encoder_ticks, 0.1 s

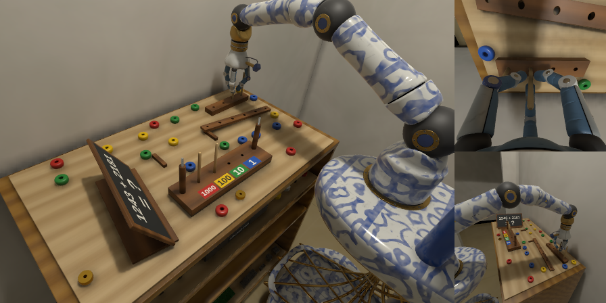R joints 3 58 -5 52 4 70 -66, 681 -51 77, 0 -1 -100, 50 87 -1, 15, tips 0 -16 146, 14 8 145, -13 8 146. Torso joints 499. Base. Camera 54 682 570, 49 -58 -64, -70 -70 10
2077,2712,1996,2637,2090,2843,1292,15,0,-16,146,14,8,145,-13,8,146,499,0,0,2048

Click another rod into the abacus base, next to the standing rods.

2077,2716,1997,2643,2089,2831,1292,7,0,-15,146,13,8,145,-12,8,146,499,0,0,2048
